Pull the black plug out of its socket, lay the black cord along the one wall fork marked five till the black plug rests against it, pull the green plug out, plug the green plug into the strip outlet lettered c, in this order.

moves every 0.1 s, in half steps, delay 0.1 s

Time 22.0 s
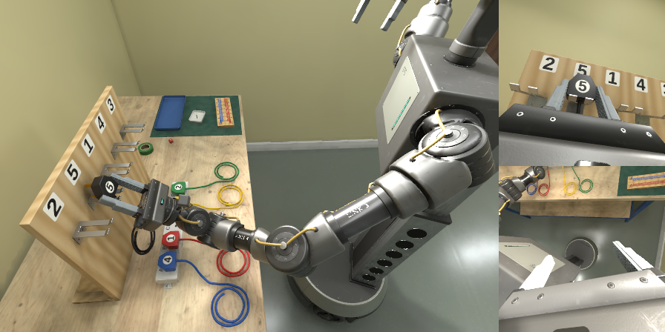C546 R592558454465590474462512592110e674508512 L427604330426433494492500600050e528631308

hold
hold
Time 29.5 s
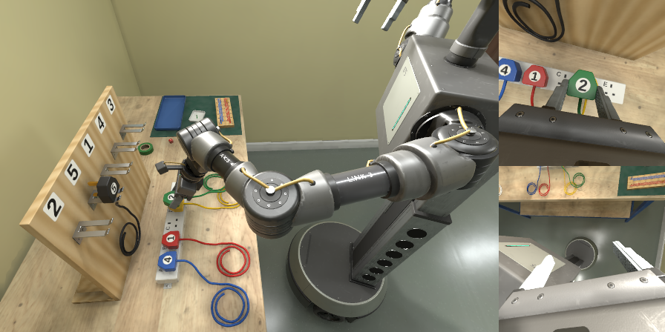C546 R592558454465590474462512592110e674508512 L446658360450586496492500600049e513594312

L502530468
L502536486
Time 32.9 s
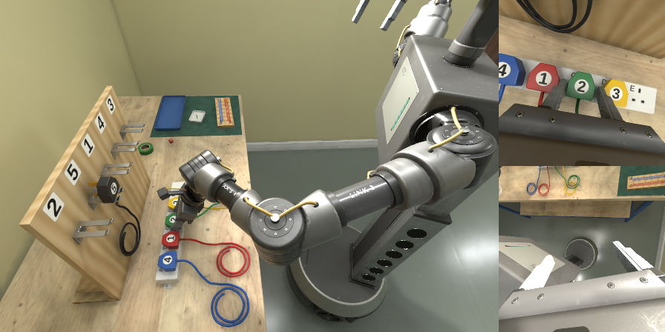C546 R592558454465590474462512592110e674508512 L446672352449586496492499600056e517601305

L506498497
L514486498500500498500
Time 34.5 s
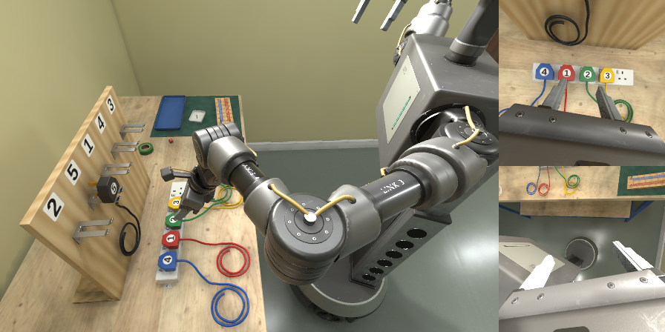C546 R592558454465590474462512592110e673507513 L457645345449586504508500600056e521579290

hold
hold
hold
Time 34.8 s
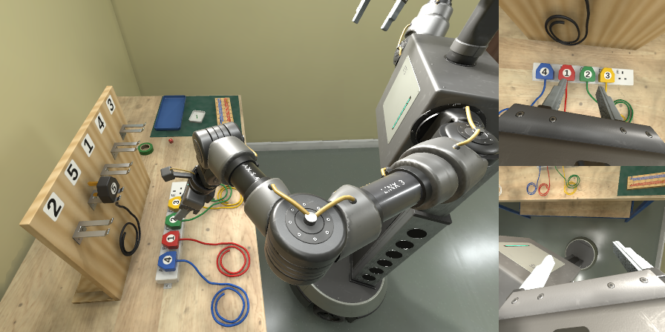C546 R592558454465590474462512592110e673507513 L457645345449586504508500600056e521579290

hold
hold
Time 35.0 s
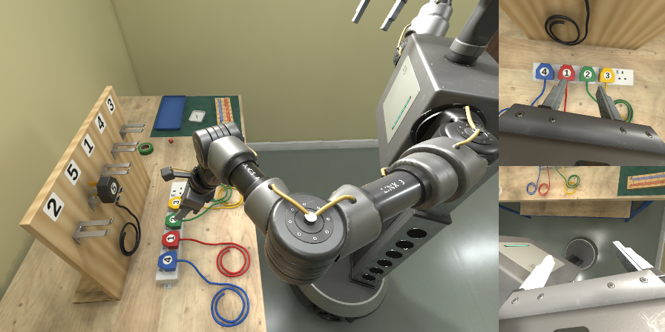C546 R592558454465590474462512592110e673507513 L457645345449586504508500600056e521579290

hold
R500500500
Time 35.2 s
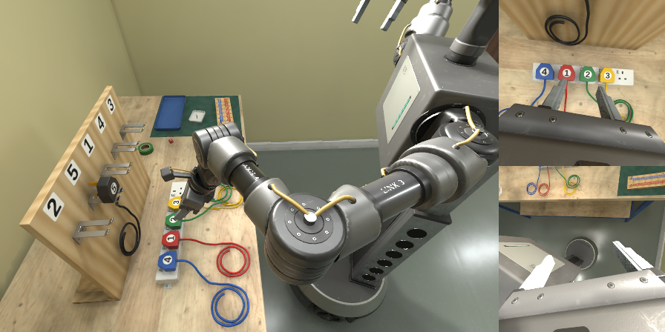C546 R592558454465590474462512592110e673507513 L457645345449586504508500600056e521579290

hold
hold
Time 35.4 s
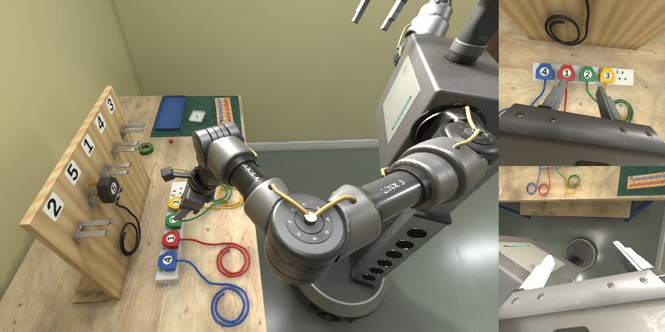C546 R592558454465590474462512592110e673507513 L457645345449586504508500600056e521579290

done
